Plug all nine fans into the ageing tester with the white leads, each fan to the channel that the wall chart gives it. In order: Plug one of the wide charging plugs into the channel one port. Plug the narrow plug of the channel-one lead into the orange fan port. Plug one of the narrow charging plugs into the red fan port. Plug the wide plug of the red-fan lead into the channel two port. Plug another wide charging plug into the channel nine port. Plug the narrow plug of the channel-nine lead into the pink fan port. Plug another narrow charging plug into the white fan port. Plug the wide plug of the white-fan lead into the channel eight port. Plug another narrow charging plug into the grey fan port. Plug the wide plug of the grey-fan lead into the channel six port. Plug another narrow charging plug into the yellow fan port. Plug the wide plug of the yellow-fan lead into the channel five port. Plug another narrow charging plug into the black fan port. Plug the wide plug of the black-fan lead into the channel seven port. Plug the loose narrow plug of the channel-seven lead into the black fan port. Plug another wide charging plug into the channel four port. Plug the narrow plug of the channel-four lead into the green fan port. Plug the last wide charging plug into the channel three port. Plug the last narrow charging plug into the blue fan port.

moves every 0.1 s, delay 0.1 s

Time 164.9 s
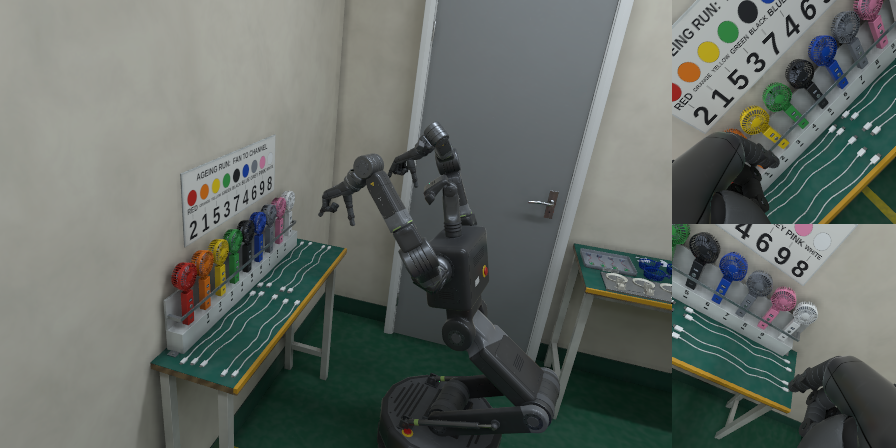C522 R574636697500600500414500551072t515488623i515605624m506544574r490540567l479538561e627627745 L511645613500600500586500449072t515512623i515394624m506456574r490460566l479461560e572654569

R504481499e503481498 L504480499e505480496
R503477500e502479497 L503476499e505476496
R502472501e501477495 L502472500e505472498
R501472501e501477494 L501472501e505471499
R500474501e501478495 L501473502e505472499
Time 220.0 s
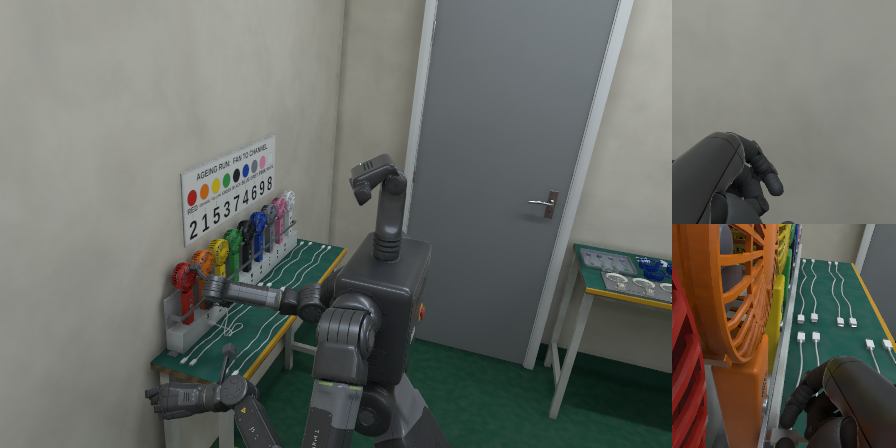C522 R411733615455585529551498586001t515535606i519558609m506545563r490543556l478542551e497702578 L413715482447566553584534542012t517472607i517434608m507456574r490460566l478460559e504707404

R493500505501502503500
R493501505500502503500t507519489i504480485
R494501504t506519489i504480486
hold
hold
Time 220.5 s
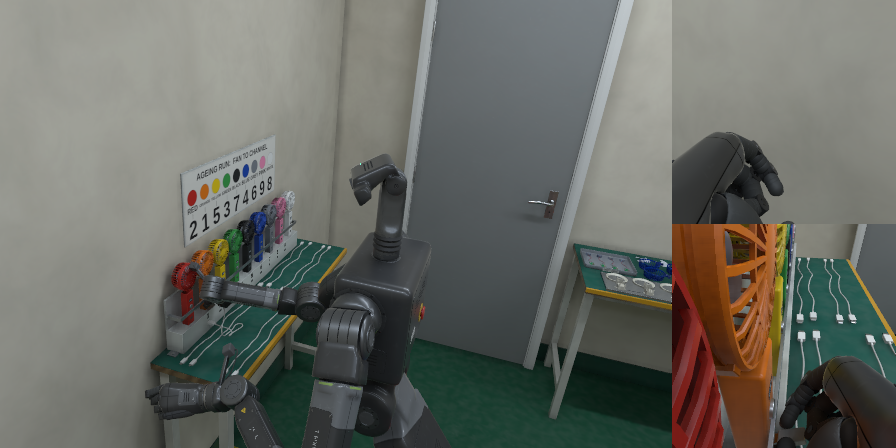C522 R409732616453583531554499584001t515535605i518558609m506545563r490543556l478542551e496701577 L413715482447566553584534542012t517472607i517434608m507456574r490460566l478460559e504707404

hold
R500500501t505518490i504481486
R503500500t505515493i504483489
R507500499t504513494i503485490e507506504
R511500497t503509496i502489493m500500499r500500499e510508504
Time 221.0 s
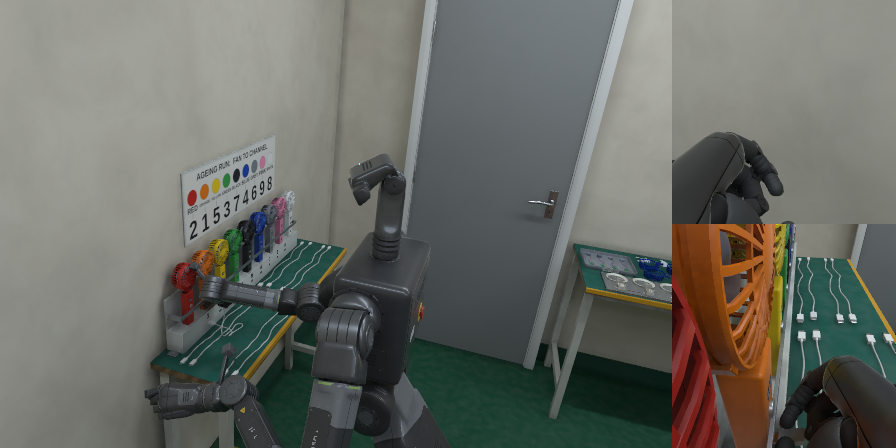C522 R410733615453582531554499584001t516535606i518558610m506545563r490543556l478542551e497702577 L412716483447567553584534542012t517472607i517434608m507456574r490460566l478460559e504707404

R514500497t502505498i501493496
R513499497t502505498
R512500497i501494496m500499501r500500501
R509499497t501505498m500499502l500500501
R506500499i501495497r500499501
